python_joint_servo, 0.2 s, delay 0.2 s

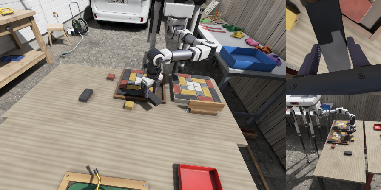R joints -31 91 86 92 89 94 76, 773 -142 904, 0 -1 -100, -69 72 -1, 49. Torso joints 613. Base. Camera 1338 -164 1405, -74 -3 -68, -9 99 6
arm.servo_j([-0.542, 1.587, 1.501, 1.600, 1.550, 1.633, 1.319])
arm.gripper.move(0.049)
torso.move(0.613)
base.move(0.000, 0.000, 0.000)

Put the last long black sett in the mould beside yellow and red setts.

arm.servo_j([-0.679, 1.583, 1.490, 1.820, 1.537, 1.639, 1.554])
arm.gripper.move(0.039)
